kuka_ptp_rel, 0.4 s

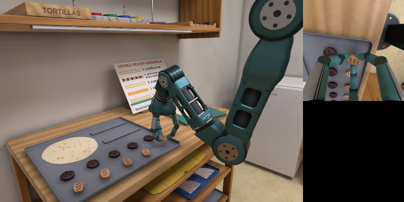R joints -5 6 135 -23 -105 -157, 402 -14 45, 0 0 -100, -85 52 0, 27, tips 0 -22 151, 18 11 152, -19 11 151. Torso joints 657. Base. Camera 13 546 384, 59 -76 -28, -79 -61 -3

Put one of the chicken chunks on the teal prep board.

PTP_REL {A1 12.51, A2 7.22, A3 -2.64, A4 1.01, A5 -3.43, A6 -3.47}
GRIP(11.6)
